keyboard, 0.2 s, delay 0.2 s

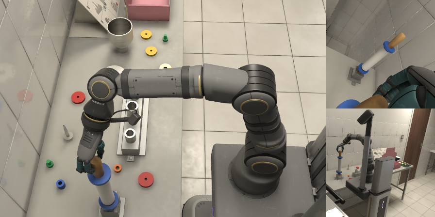R -169 863 400, 1 100 1, -51 1 -86, 23, tips 12 19 104, 18 56 105, 3 54 105. Base. Camera 1214, 0 84 54, 100 0 0

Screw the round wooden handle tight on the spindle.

> d1 w1 e20 x15 thumb 0 3 -1 index 0 -1 0 middle 1 -1 -1
